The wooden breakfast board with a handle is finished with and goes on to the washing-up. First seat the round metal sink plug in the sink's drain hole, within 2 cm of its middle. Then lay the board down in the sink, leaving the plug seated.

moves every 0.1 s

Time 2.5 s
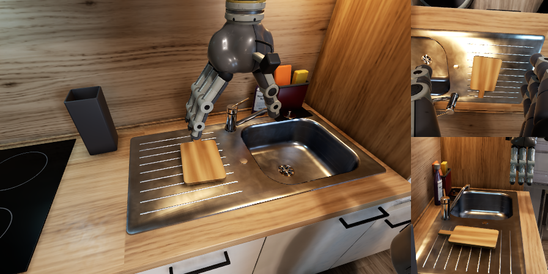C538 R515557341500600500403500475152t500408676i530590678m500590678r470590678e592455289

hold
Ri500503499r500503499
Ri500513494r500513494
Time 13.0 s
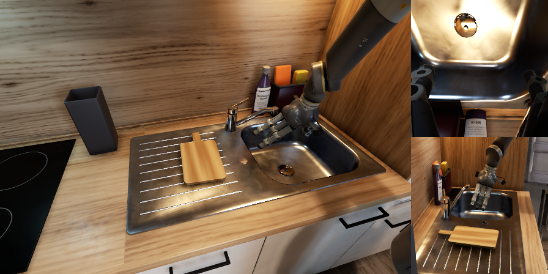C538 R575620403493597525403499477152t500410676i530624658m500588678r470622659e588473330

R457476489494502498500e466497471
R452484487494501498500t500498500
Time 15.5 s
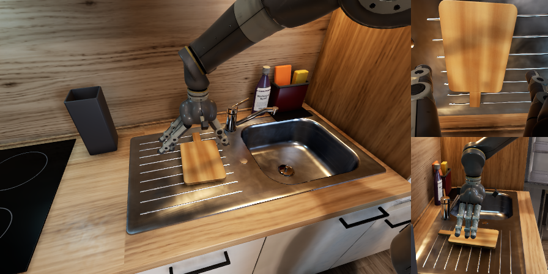C538 R493611381499600500401499483152t500407676i530625657m500591678r470623659e547495312

R501499500
Ri500498501r500500499
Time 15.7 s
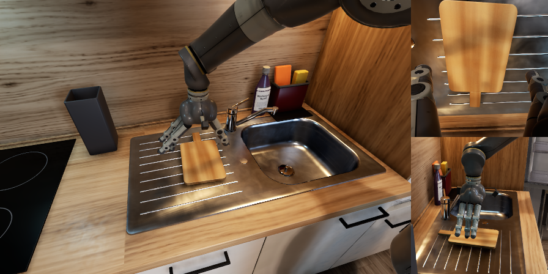C538 R493611381499600500401499483152t500407676i530625657m500591678r470623659e547495312

Ri500490508r500492506
Ri500478515r500486510
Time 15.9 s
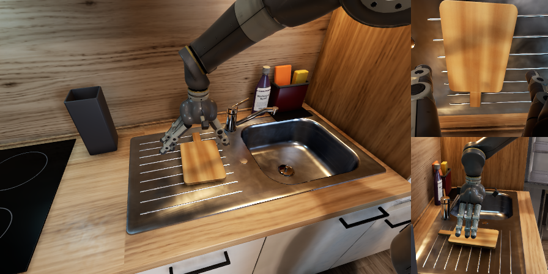C538 R493611381499600500401499483152t500407676i530619662m500591678r470615665e547495312

Ri500474517r500480513
Ri500476513r500485508
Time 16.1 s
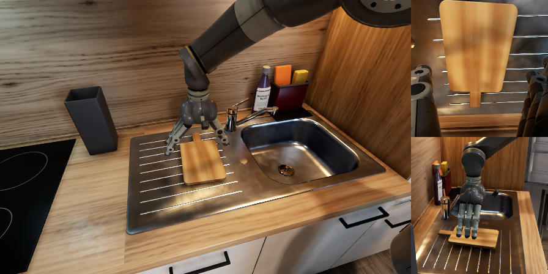C538 R493611381499600500401499483152t500407676i530602673m500591678r470600675e547495312

R500500500i500485507r500492503
Rr500500499
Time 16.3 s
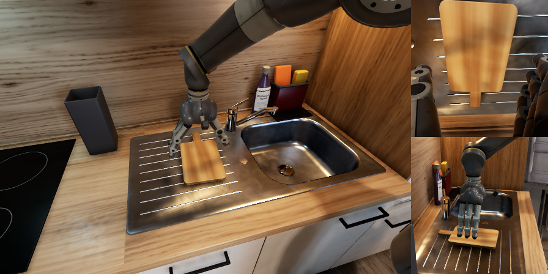C538 R493611381499600500401499483152t500407676i530592677m500591678r470591680e547495312

Rr500504497
Rr500504497
R501507500r500504497
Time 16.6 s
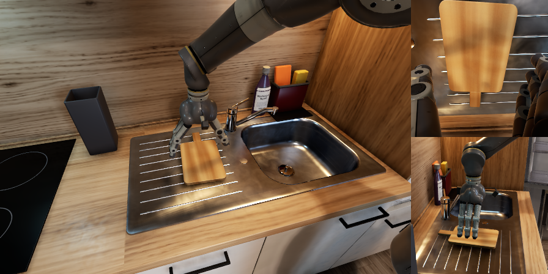C538 R493611381499600500401499483152t500407676i530591678m500591678r470590680e547495312

R501518500r500504497
R501526499
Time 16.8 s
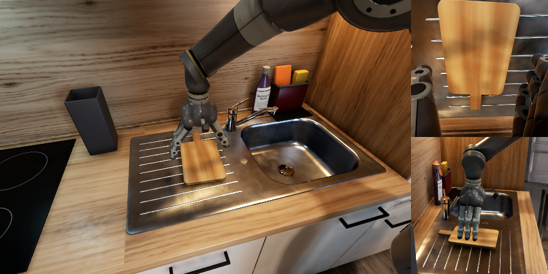C538 R494615381499600500401499483152t500407676i530591678m500591678r470588681e547497313

R501528499
R502523500500500500500
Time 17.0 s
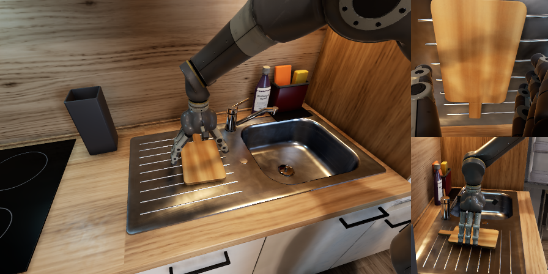C538 R494621381499600500401499483152t500407676i530591678m500591678r470588681e545500314

R502517500r500506496
R501510500r500506496
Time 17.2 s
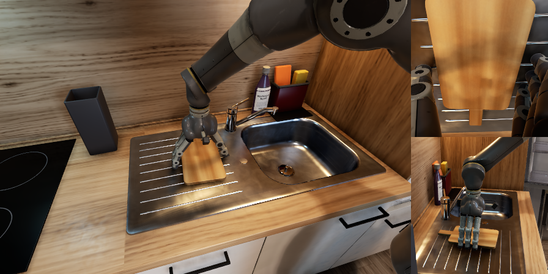C538 R494625381499600500401499483152t500407676i530591678m500591678r470588681e545502315

Rr500503496
Rr500504495
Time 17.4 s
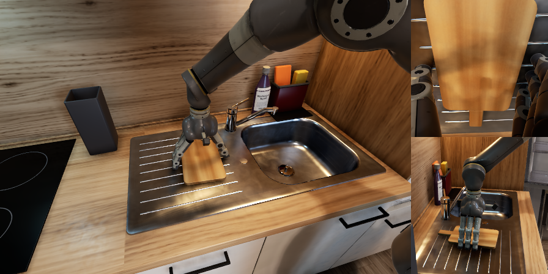C538 R494625381499600500401499483152t500407676i530591678m500591678r470589681e545502315

Rt500501499r500503496
Ri500498500m500499500r500501496
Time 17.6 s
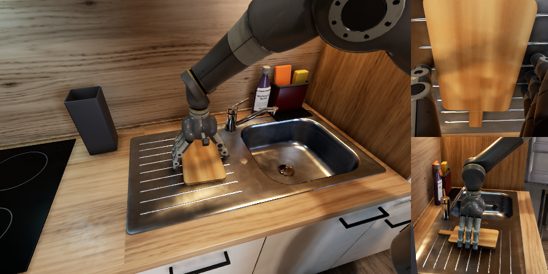C538 R494625381499600500401499483152t500406676i530591678m500591678r470591677e544502315

Rt500506500i500494500m500494500r500494500
Rr500492501
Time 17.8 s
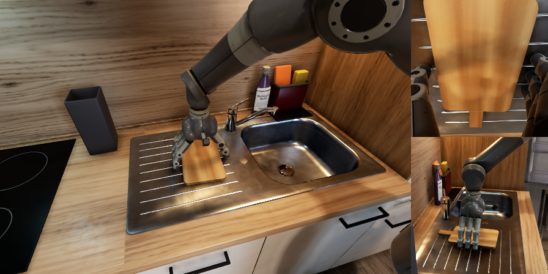C538 R494626381499600500401499483152t500406675i530589677m500590678r470589676e544502315

Rt500508502i500493501m500494501r500491502
Rt500507501i500493500m500494500r500492501
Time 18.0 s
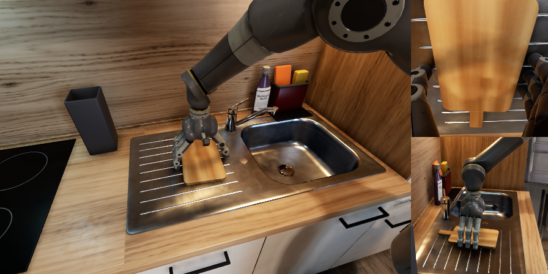C538 R494626381499600500401499483152t500409675i530586677m500587678r470585677e544502316

Rt500507502i500493501m500494501r500493501
Rt500507501i500494500m500494500r500493500
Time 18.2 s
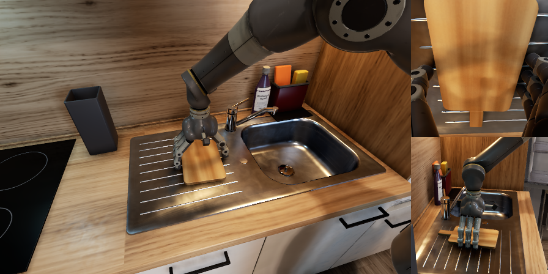C538 R494625381499600500401499483148t500411675i530581678m500582678r470580678e545502316

Rt500507501i500494500m500494500r500494500
Ri500494500r500494500
Rt500507501i500493500m500494500r500499500
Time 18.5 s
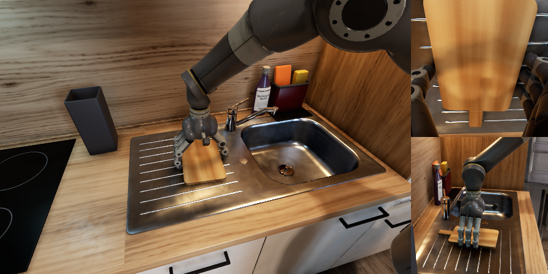C538 R494625381499600500401499483142t500413675i530577677m500579678r470577677e545502315

R500503499t500507501i500493501m500494501r500500501
Rt500507501i500493501m500493501
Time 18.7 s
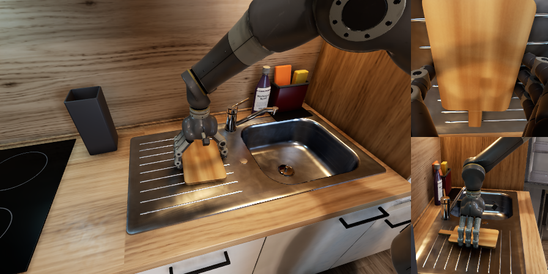C538 R494625381499600500401499483139t500415675i530575677m500577678r470577678e545502316

Rt500503501i500498501m500493501
hold
Rt500509503i500495501m500497501r500497501
Rt500519504i500490501m500493501r500492501
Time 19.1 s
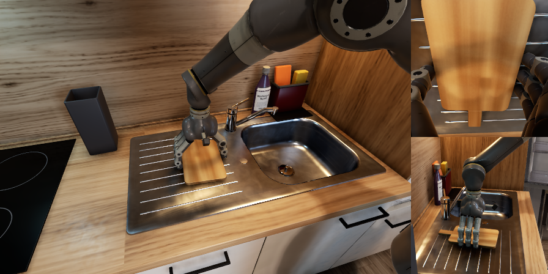C538 R494625381499600500401499483136t500415675i530575678m500575678r470576678e545502316

Rt500528505i500486502m500489502r500488502
R500501499t500529504i500485502m500487502r500487502
R500498499i500484502m500486502r500487502
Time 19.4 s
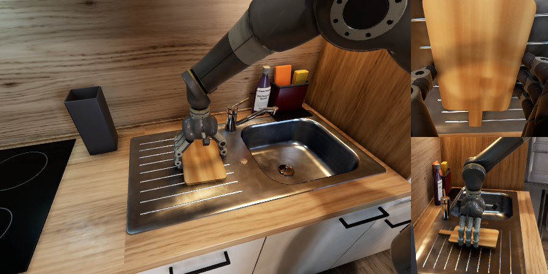C538 R494625381499600500401499483134t500417675i530575678m500575678r470575678e545502315

R504492499e501494496
R512484498i500483502m500485502
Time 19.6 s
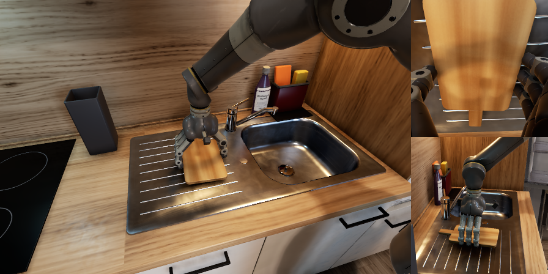C538 R495623381499600500401499483134t500417675i530575678m500575678r470575678e545501315

R525481497500502500500
R540483497501505500500
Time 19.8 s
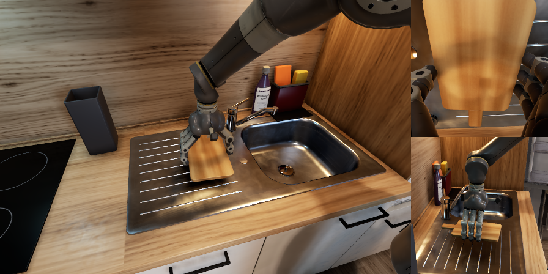C538 R502619380499600500401499485134t500417675i530574678m500575678r470575678e547495313

R549487496501509500500
R551491495502513500500e517473489
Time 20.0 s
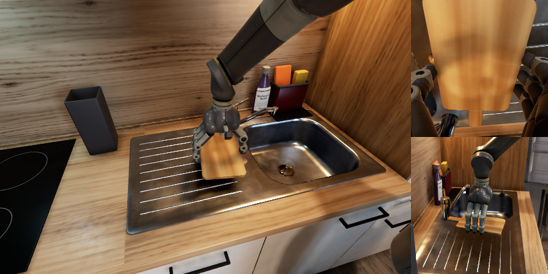C538 R513617379498600502400498494134t500417675i530574678m500575678r470575678e552488311

R552495495502515499500e514478488
R552497496502517499500e514481490
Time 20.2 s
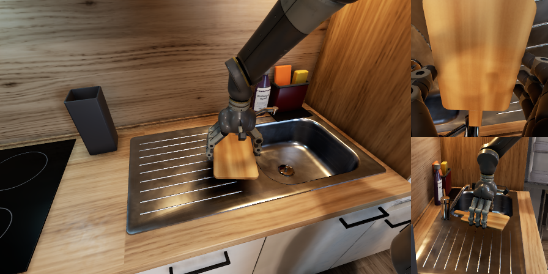C538 R525616378498600504400498506134t500417675i530574678m500575678r470575678e556483309

R552497498503517499500
R552497499503517499500
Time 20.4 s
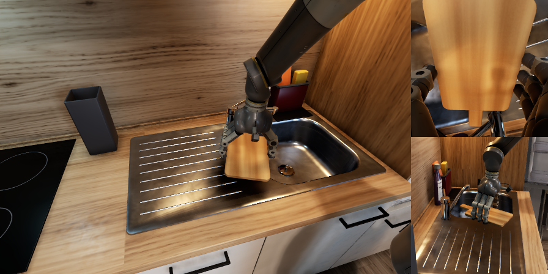C538 R537616378499600507402498519134t500417675i530574678m500575678r470575678e559478307

R552497501502517498500
R552498503502517498500
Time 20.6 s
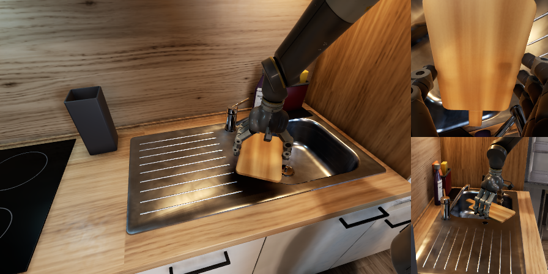C538 R549615378501600508405498532134t500417675i530574678m500575678r470575678e563475306

R551497506502517498500e508493499
R551496508502517498500e506496501
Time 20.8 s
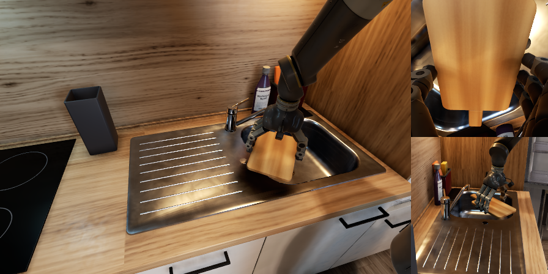C538 R560615380503599510411498545134t500417675i530574678m500575678r470575678e565473307

R550496512502518498500e505498505
R549497516502518498500
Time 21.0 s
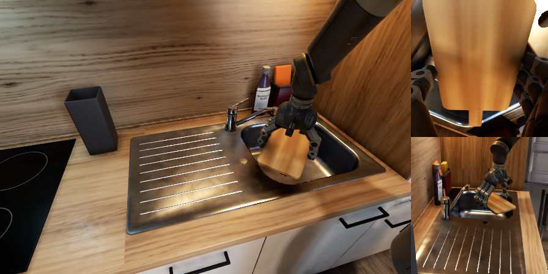C538 R571614383505599511418498557134t500417675i530574678m500575678r470575678e567473308

R545502521502517498500
R540509525502516497500
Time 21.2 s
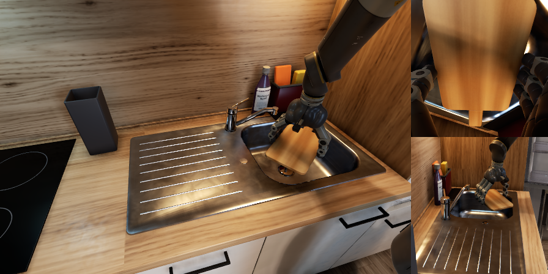C538 R581615388508599511426499568134t500417675i530574678m500575678r470575678e568474312

R527521526502516497500
R512533524502516498500e478536526
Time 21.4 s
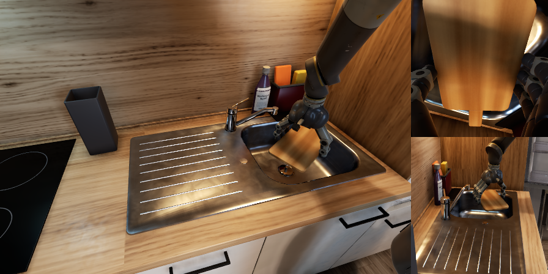C538 R586621394511599511436499576134t500417675i530574678m500575678r470575678e566479318

R499542519502516498500e472543523
R490547513502515497500
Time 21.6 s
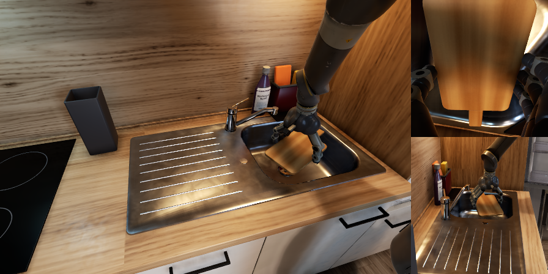C538 R586631398515598510446500584134t500417675i530574678m500575678r470575678e559489323

R486548509502512498500
R486547506502508499500
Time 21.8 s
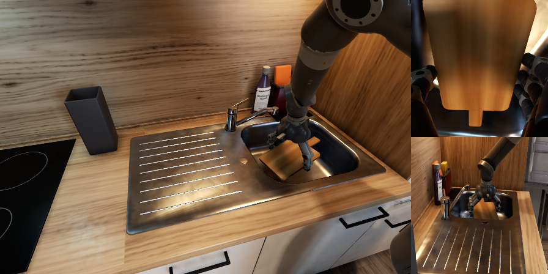C538 R583642400517598509453500588134t500417675i530574678m500575678r470575678e554499327

R489539503501504500500
R493529501501501500500
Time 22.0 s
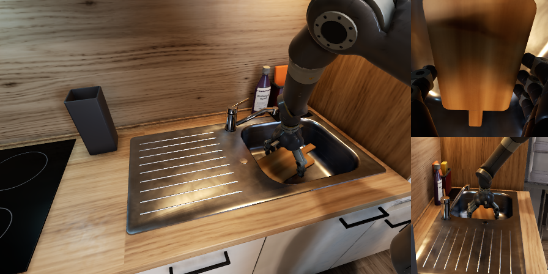C538 R581650400518598509456500590134t500417675i530574678m500575678r470575678e551507330

R496516500
hold
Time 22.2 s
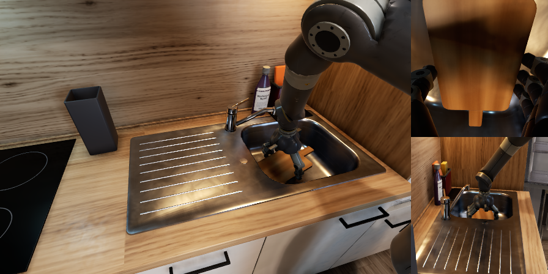C538 R580653400518598510456499590134t500417675i530574678m500575678r470575678e550510331

R499500500
hold
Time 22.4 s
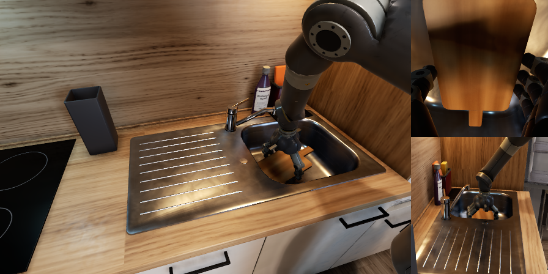C538 R580653400518598510455499589134t500417675i530574678m500575678r470575678e550510331

hold
hold
R500506499
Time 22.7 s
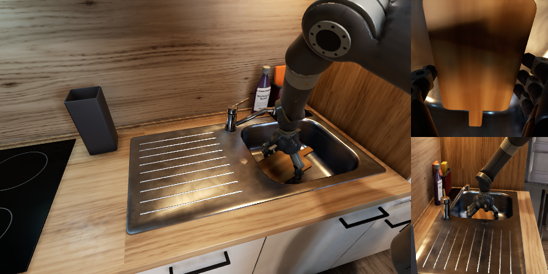C538 R580653400518598510455499589134t500417675i530574678m500575678r470575678e551510332

R500514499e496512502
R500515500e496513503
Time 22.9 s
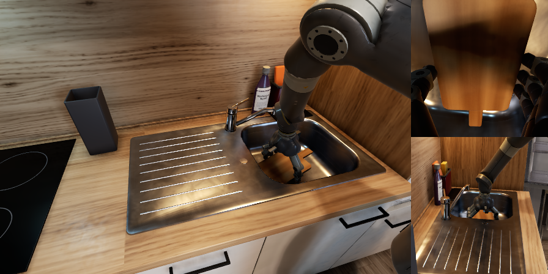C538 R580656400518598510455499589134t500417675i530574678m500575678r470575678e550513332

R499510500e499508503
R500504500e500503502
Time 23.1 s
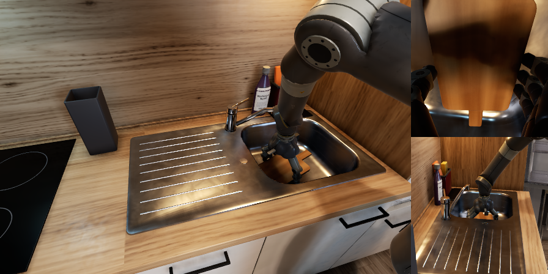C538 R580659400518598510455499589134t500417675i530574678m500575678r470575678e549515333

hold
hold
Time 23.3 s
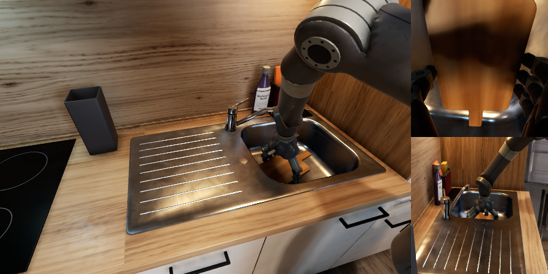C538 R580659400518598510455499589134t500417675i530574678m500575678r470575678e549515333

hold
R500500500t500520504i500487502m500488502r500490502
Rt500507502i500496501m500496501r500497501
Rt500499500i500501500m500501500r500501500
Rt500498500i500502500m500502500r500502500
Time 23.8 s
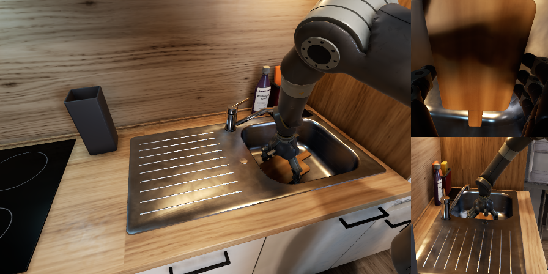C538 R580659400518598510455499589138t500415675i530576677m500576678r470576678e549515333

Rt500497500i500503500m500503500r500503500
Rt500497500i500504500m500504500r500504500
Rt500492500i500513500m500512500r500511500
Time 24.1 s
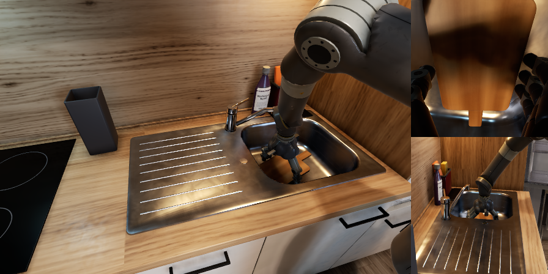C538 R580659400518598510455499589144t500412675i530580678m500580678r470580678e549515333

Rt500496501i500509501m500508501r500506501
Rr500506500
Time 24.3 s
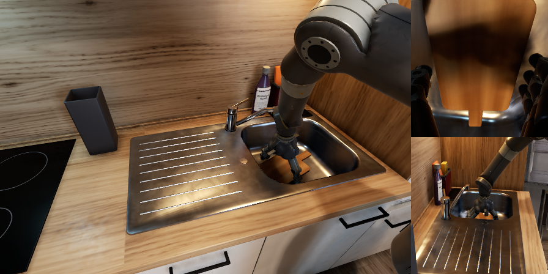C538 R580659400518598510455499589152t500408675i530588678m500587678r470586679e549515333

Rt500499501i500503501m500504501r500504500
Ri500503500m500503500
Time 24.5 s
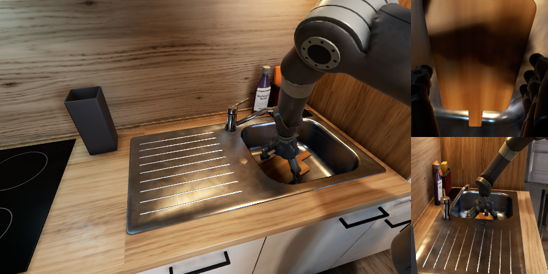C538 R580659400518598510455499589152t500408676i530590678m500590678r470589678e549515333

Ri500502500
R500498500
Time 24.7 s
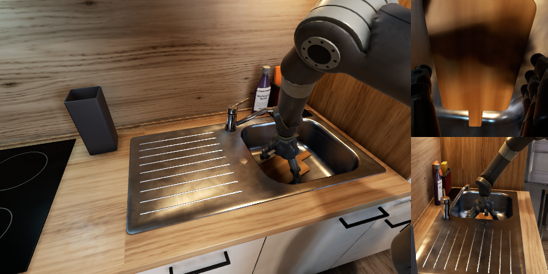C538 R580659400518598510455499589152t500407676i530591678m500590678r470590678e549515333

R501490499
R502480499
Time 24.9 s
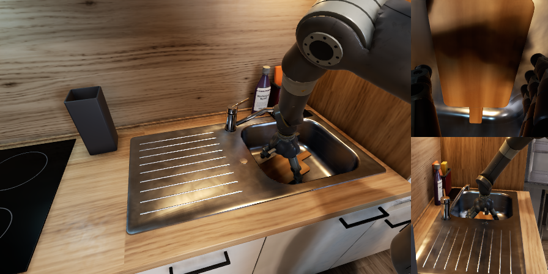C538 R580656400518598510455499589152t500407676i530591678m500590678r470590678e550514333

R505468497
R509459495
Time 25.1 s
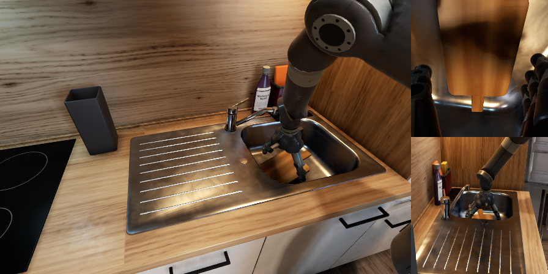C538 R582648399518598511455498589152t500407676i530591678m500590678r470590678e551508330

R513455491499500502500
R517455489498501503500
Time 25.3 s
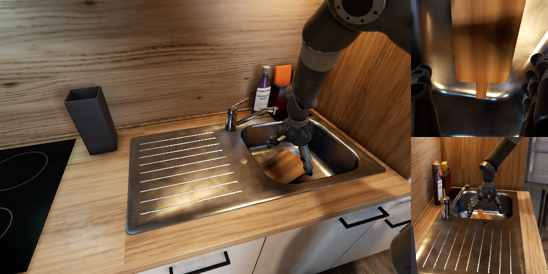C538 R585638397515598510455498589152t500407676i530591678m500590678r470590678e554499327

R521456487497501503500e521462487
R524458485497500503500e523464486
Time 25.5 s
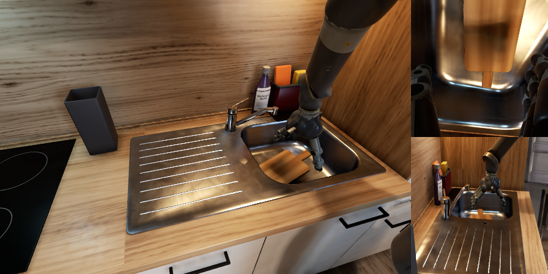C538 R589628394513599508455498589152t500407676i530591678m500590678r470590678e559490324

R524461484497500503500e524466486
R523464484497500503500e523470485
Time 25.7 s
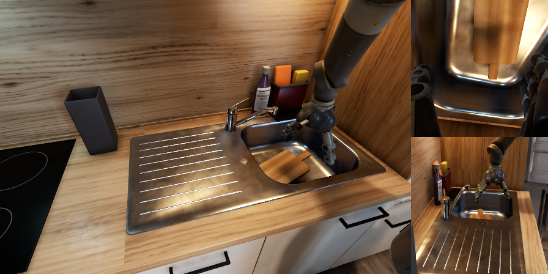C538 R595620390510599507455498589152t500407676i530591678m500590678r470590678e565482321

R518472487e517478487
R511482491
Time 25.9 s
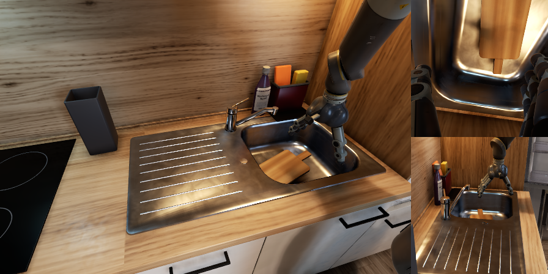C538 R598614387509599506455498589152t500407676i530591678m500590678r470590678e569476318

R505492496
hold
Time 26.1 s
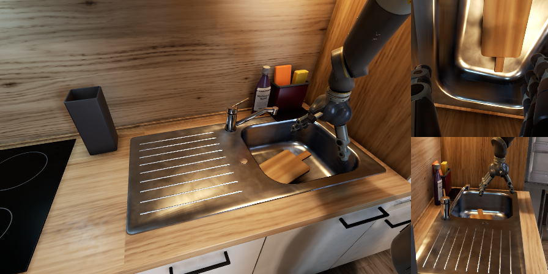C538 R599613387509599506455499589152t500407676i530591678m500590678r470590678e570474316

R501500500499500500500
hold
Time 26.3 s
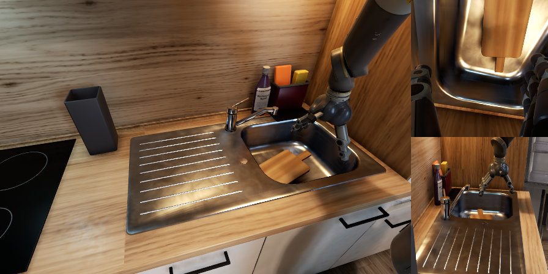C538 R599613387509599505455499589152t500407676i530591678m500590678r470590678e570474316

hold
hold
